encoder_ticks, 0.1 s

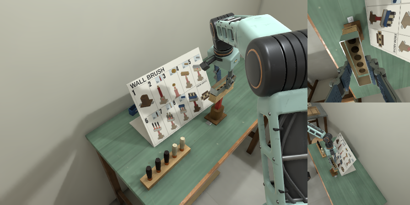R joints 25 28 -19 83 -6 57 52, 451 -426 220, 1 -33 -94, 100 0 1, 36. Torso joints 274. Base. Camera 139 224 751, 56 -47 -69, -68 -73 -5
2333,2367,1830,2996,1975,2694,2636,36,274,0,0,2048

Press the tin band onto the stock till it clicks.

2332,2370,1830,3003,1975,2683,2638,25,274,0,0,2048
